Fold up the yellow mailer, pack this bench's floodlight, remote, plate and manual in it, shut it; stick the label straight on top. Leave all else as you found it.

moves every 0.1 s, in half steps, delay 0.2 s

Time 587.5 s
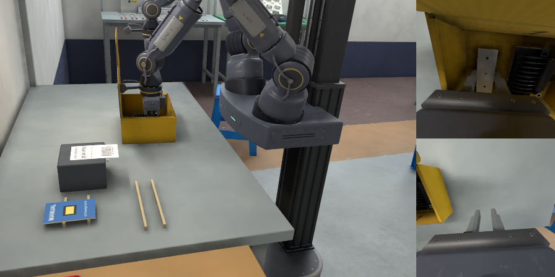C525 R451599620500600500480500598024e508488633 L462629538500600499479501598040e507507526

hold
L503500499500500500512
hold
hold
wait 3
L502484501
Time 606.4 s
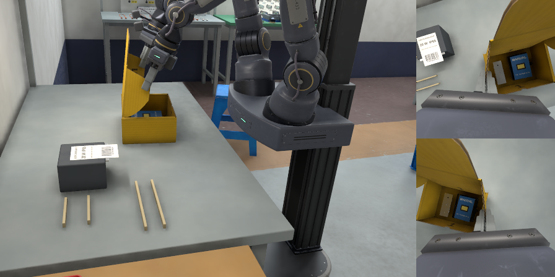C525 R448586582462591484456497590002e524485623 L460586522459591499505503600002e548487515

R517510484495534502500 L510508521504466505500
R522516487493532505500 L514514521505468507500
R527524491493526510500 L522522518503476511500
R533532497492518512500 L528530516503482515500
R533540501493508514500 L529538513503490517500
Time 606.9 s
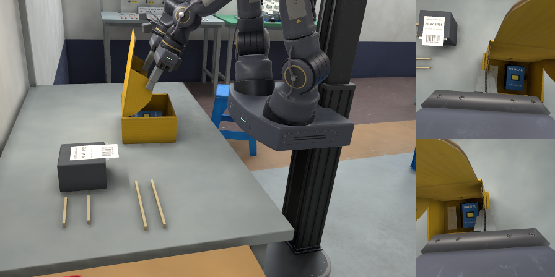C525 R452588578450586491485502599002e532484609 L462589528451587489474498597003e549486531

R531544505494502515500 L529542508500498518500
R526542507497496514500 L527540505496504516500
R519538507501494512500 L522536500495506511500
R512526506502496505500 L513524500496504503500
L507512499499502497500
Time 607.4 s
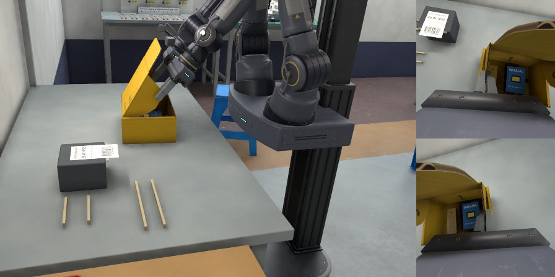C525 R458597579435575487486505599003e542490587 L469597529435575486473495596003e551491554

hold
R500500500500500500500 L500500500500500500500
hold
hold
R500498500500500500500 L500500500500500500500
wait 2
R502500501
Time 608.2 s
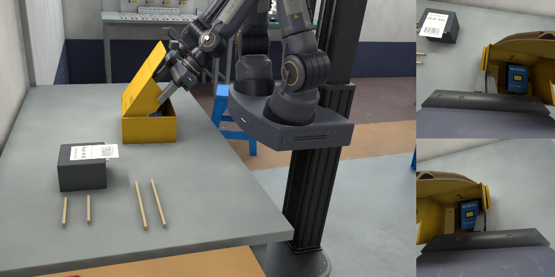C525 R459597579434574487486504599002e543490585 L469598529435574486474496597002e551491556

hold
hold
R502500501500500500520
hold
hold
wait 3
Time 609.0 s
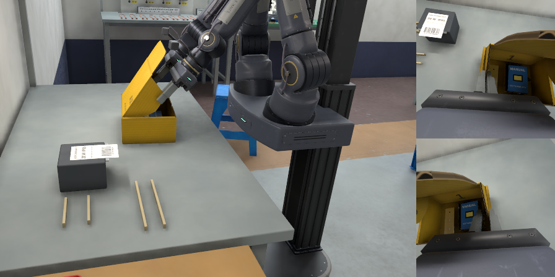C525 R458597579434574487486505599022e543490585 L469598529435574486474496597002e550491556

R506496501500500500505
R516486504
R529474506501498498509
R540464509
R539460520503498499497
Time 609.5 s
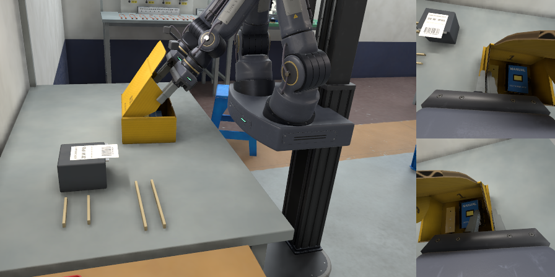C525 R461595580435575487485504599036e547488589 L469598529435574486474496597002e550491556

R520472553503498499500
R496484583501500498494
R480486591501500494500
R472484576505498487500
R461484541507498477500
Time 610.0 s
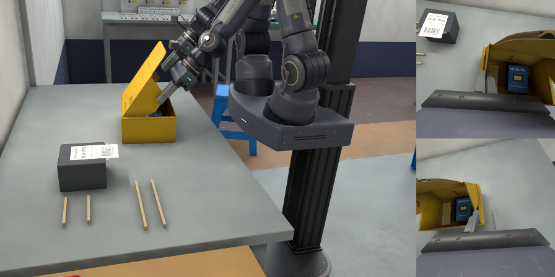C525 R464588595437577487484504599030e550482613 L469598529435574486474496597002e550491556

R453480509508500471500
R452474493509500469500e439506527
R455472488510498467500e444506482
R455474483508496466500e440508456
R458478481507496465500
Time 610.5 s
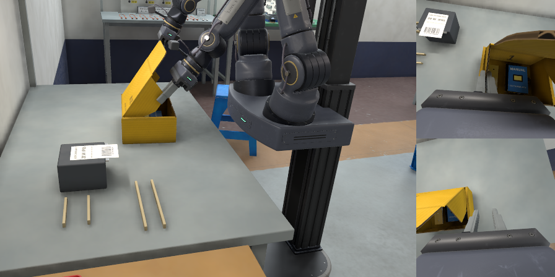C525 R452582600460591492483501598030e535483628 L469598529435574485474496596002e551491556

R465482471507496465500
R476486454508498466506
R492494428507498468500
R505504411507500470511
R513510408506500471500
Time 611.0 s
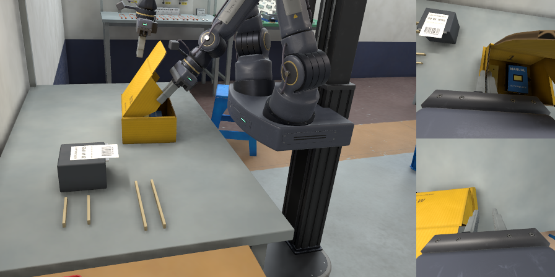C525 R444578588491600498480500598030e518488611 L469598529435574485474496596002e551491556

R518516413504500475516 L500500500502500501520
R524526436504500484500
R527534460502500492504
R519524481
R510514494 L504496500500500500525
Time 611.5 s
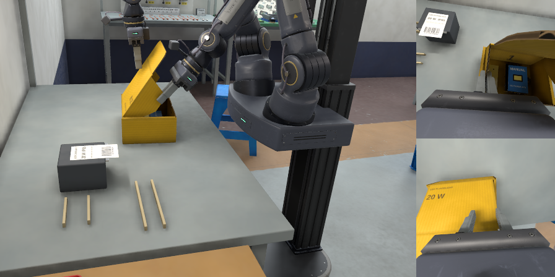C525 R449584569510600502480500598050e510495596 L469598529435574486474496596002e551491556

R504508500 L516486504
R504506502500500500504 L529474506499500497509
R504506500 L541462508499502497500
R503512499500500500506 L546458499499502497497
R505520498 L541470460
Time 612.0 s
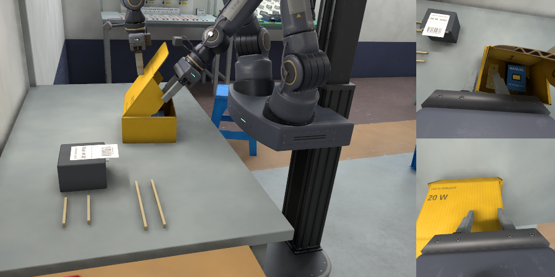C525 R449587568510599502481500598054e509496595 L474593530435575486475496597036e559488552

R505530498500498500510 L533482422500500500489
R507544495501498498500e489516477 L533476414499502497500
R509554491502500496510e485520472 L536462429498502495476
R510554494 L533454465499502493500
R509548496501500498500 L528450498499502493500
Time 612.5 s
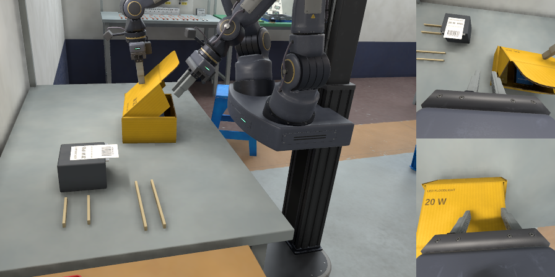C525 R450596566512599502480501598080e507499591 L484585514437577487476497597012e573482530

R505544498501500498500 L523450512499502493500
R494530495501500498515 L525444522498502490488e564510476
R473502491 L526436536499502488500e562510514
R454478485499500502514 L518440561500502491500e544506554
R434466480498500499500 L497462584499502493500e508502572
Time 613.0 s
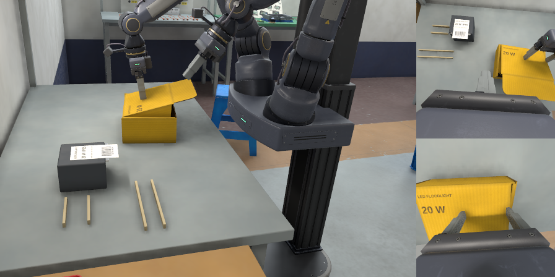C525 R449604564514599502480501598095e502504588 L491571517444582489479499598000e592483521

R426472473493500496500 L482482596e481500573
R432494470481500493500 L477494598502500496500
R444512469472500493500 L479496593
R451526468468500493500 L482498579501500498500
R471540469474500493500 L489498553
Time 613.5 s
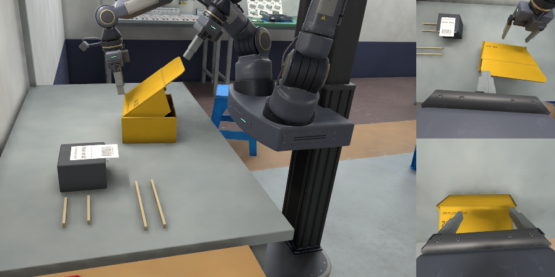C525 R432601557519598490480514597107e489515589 L487565541447584489479500598000e589484539

R498564477486500497500 L495498527
R523568485
R535550493
R530524499
R515508501 L502498501
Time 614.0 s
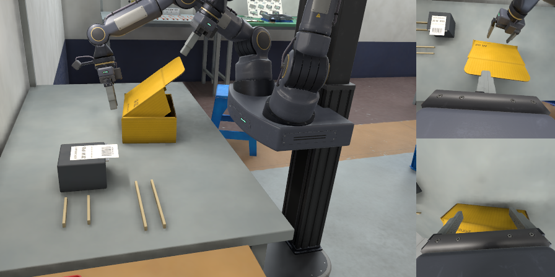C525 R432615551522595479480526595107e483522590 L485565548448585489479500598000e587485544

hold
R502498501
hold
R504498502500502500500 L507508499499504502500
R508500502498506499500 L515530497499508506500
R509498500498508499500 L513542496499508506500
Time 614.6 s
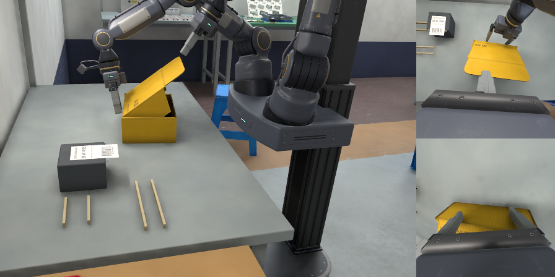C525 R434617552522595479480526595107e484521590 L485565548448585489480500598000e587484543

R507498499500506500500 L502536496498506504500
R504498500 L496530498
R504500502500502500500 L504528502
L511528501
L512538504
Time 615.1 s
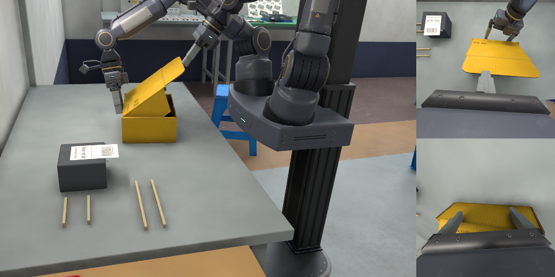C525 R435617552521595477485526595107e484520590 L486575547445583491485501599000e585485545

L508546502
L502552501
L496552500
L491554500
L489548499
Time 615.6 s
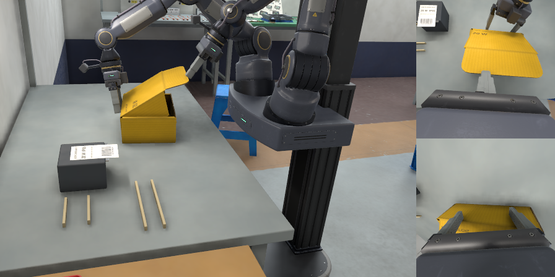C525 R434616552520595476487526596107e484520590 L490585548445583491485500599000e580486551

L485544499
L480536499501500498500
L475532496502500492500
L473524495503500486500
L475518496503500481500
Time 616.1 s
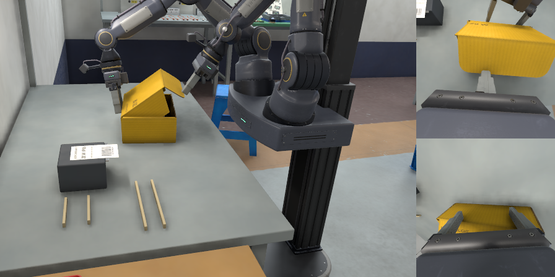C525 R434617552520595477486526595107e485520590 L486598547446584491485500599000e565488555

L477512497504500479500
L477508497503500481500
L483514498503500481500
L497532501505500478500
L508542502506500476500
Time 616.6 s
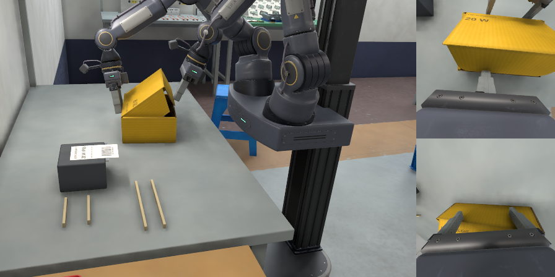C525 R434617552520595477486526595107e485520590 L480602546462592494485500599000e551488547

L510536503504500479500
L506522501502500487500
L504510500
L504504500501500498500
hold
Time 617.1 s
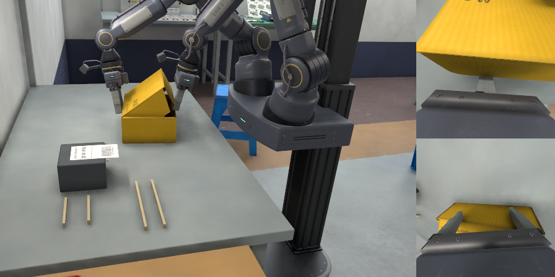C525 R435617552521595477486526595107e485519590 L481610547477597497485500599000e542491544

hold
R489478508500500500485
R477456518500500500460
R482438527500500500460
R502430528499500502460e519464519
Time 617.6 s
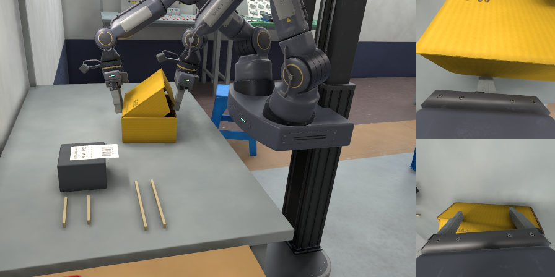C525 R433614553521595477486526595107e484519592 L481610547477597497485500599000e542491544

R526428529495502506460e542438528
R548432529487504512460e560420544
R566436529483506516460e575410563
R576446528483506516460
R578476522487504512460
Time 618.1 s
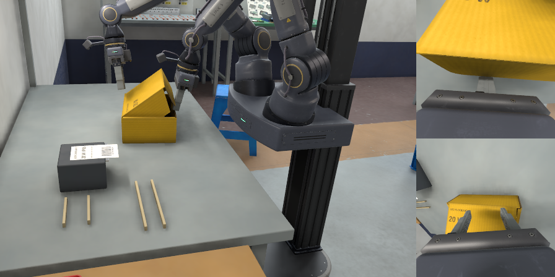C525 R438596561514594470486532594062e497501603 L481610547477597497485500599000e542491544

R568510517495502506460
R546526508
R528526503
R525530499
R525538499
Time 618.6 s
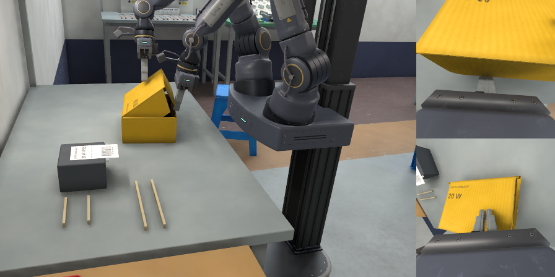C525 R453594566505593463486538592000e508492612 L481610547478597497485500599000e542491544

R521540498
R516538499 L502500496
R512536499 L513490484501498503500
R509536500 L524476467501496503500
R505530498 L522468439504494505500
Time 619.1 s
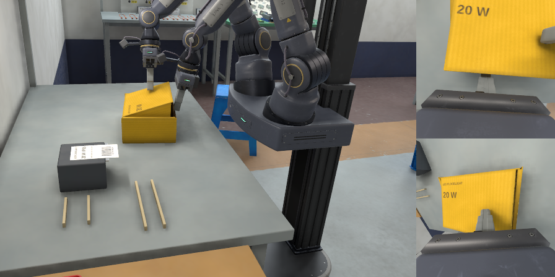C525 R458603566506593463486538592000e505494611 L481610546478597497485500599000e543490543

R503524499 L509470412509490509510
R503516499 L497478400511486514507
R503508499 L491484399511482517508
R503504499 L483490406511476519500
R501498498 L474498419508472520509
